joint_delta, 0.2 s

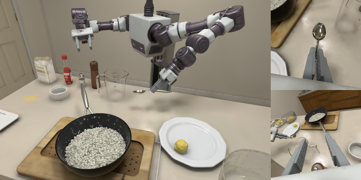R joints 84 18 -58 101 -55 -4 -82, 536 159 259, 21 89 -41, 96 -27 -11, 50. L joints 53 130 -73 136 -21 7 -107, 322 461 105, 66 -17 -73, -47 -86 -22, 6. Torso joints 699. Camera 747 1030 544, -44 -73 -52, -87 50 3

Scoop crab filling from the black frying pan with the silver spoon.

R542425448354487548408500 L427445650467427438631494
